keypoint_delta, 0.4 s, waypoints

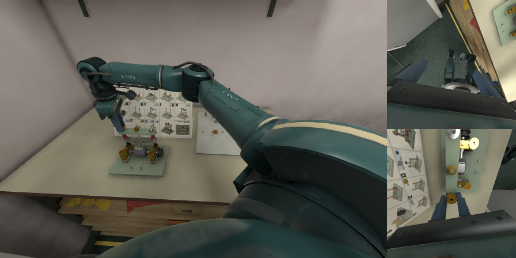R -288 318 397, -1 100 0, 21 0 -98, 24. L -316 160 1, 0 100 0, 74 0 67, 110. Base. Head -42 40. Camera 1325, 0 64 77, 100 0 0

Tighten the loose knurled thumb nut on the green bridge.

R500500500474500505526500496 L500500500 B500500500 E501500
